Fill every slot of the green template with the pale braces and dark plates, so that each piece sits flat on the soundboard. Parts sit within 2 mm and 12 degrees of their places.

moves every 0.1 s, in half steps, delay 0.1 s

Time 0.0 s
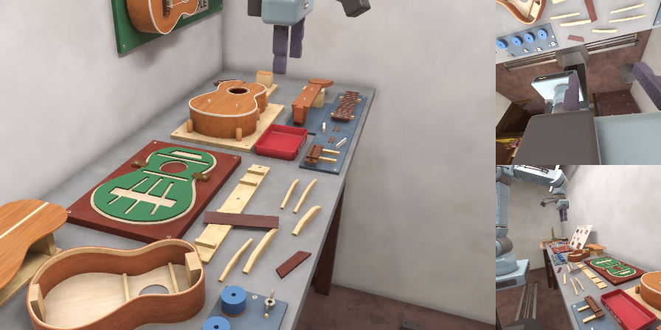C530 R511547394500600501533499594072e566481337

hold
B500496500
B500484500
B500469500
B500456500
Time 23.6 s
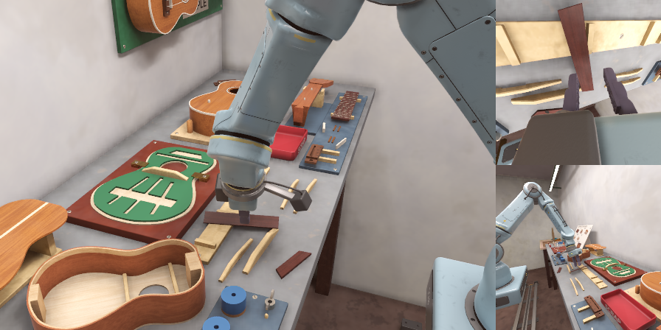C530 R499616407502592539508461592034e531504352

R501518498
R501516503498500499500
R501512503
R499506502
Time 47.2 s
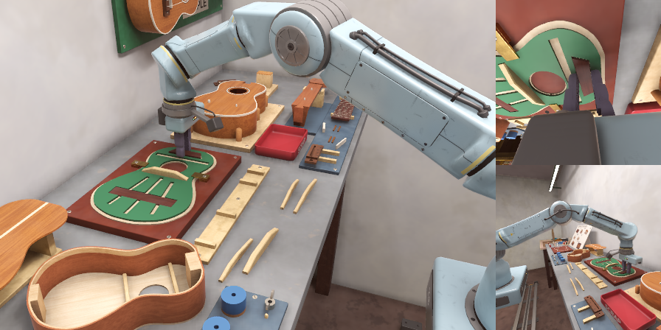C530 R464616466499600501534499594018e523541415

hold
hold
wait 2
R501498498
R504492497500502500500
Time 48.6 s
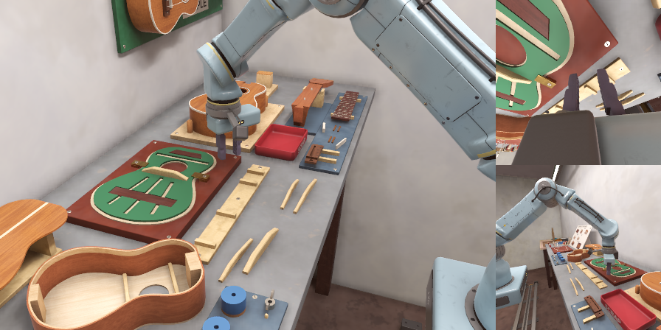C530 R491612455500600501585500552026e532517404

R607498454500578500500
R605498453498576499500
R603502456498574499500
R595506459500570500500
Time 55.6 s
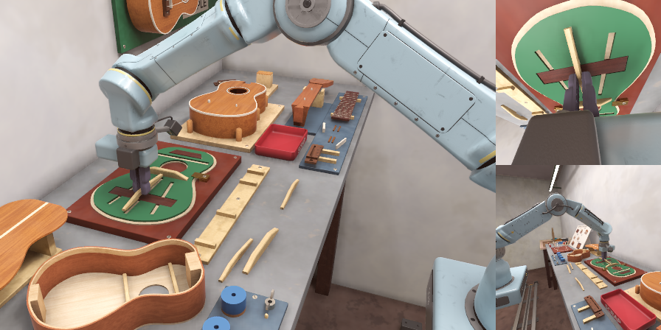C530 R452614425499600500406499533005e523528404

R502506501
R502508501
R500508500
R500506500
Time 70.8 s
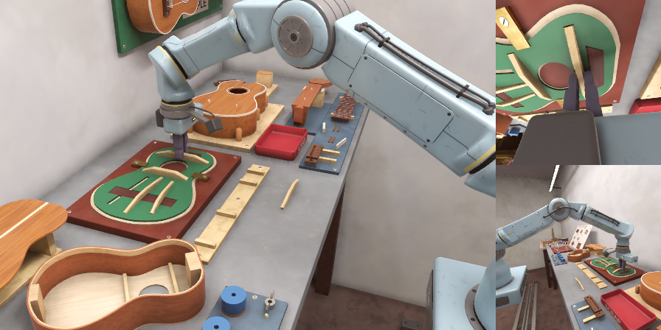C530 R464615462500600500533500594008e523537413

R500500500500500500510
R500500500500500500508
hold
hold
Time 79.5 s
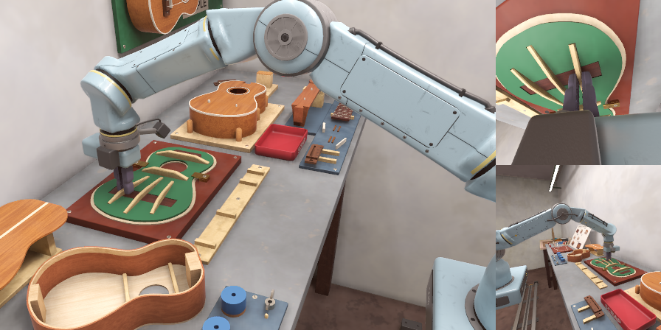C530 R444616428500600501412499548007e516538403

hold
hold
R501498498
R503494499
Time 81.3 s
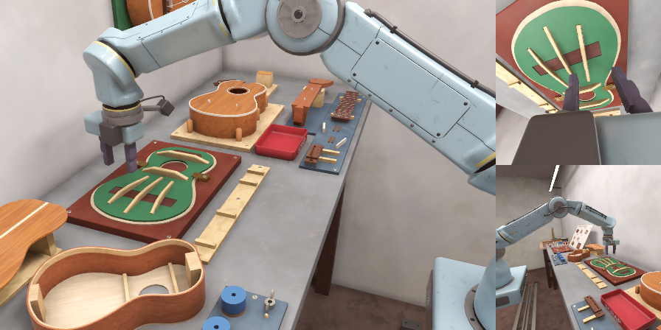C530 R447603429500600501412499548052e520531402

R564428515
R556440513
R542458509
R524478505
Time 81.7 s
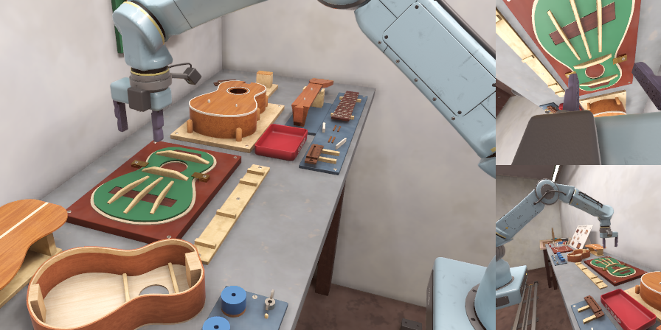C530 R460589432499600501412499548072e531516402

R510490503
hold
hold
hold
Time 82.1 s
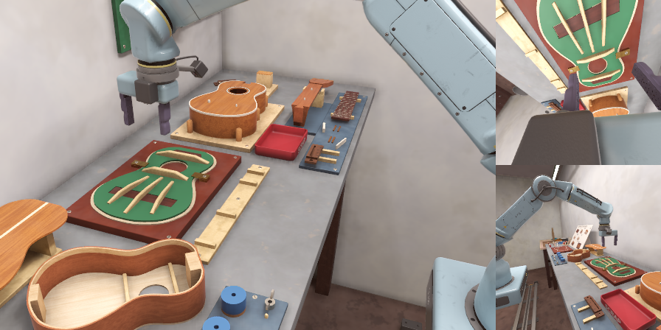C530 R462587432500600501412499547072e534513402

hold
hold
hold
hold
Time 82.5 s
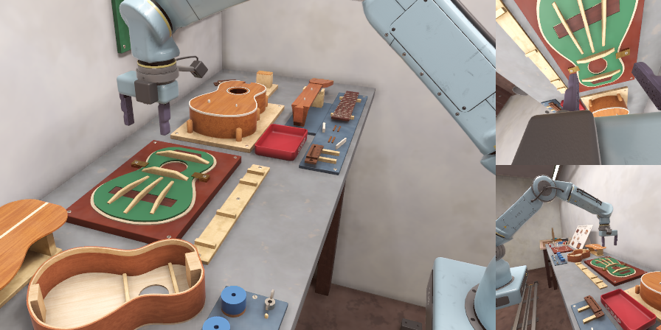C530 R462587432500600501412499547072e534513402

hold
hold
hold
hold
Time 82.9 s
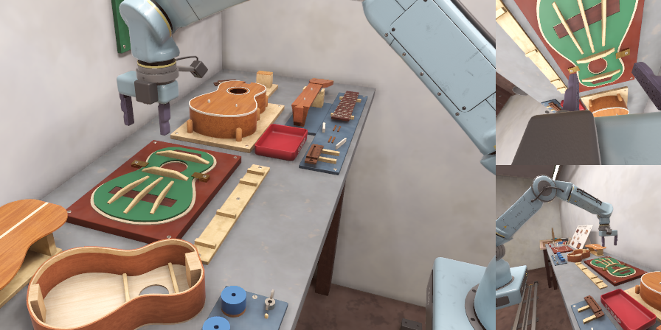C530 R462587432500600501412499547072e534513402

done
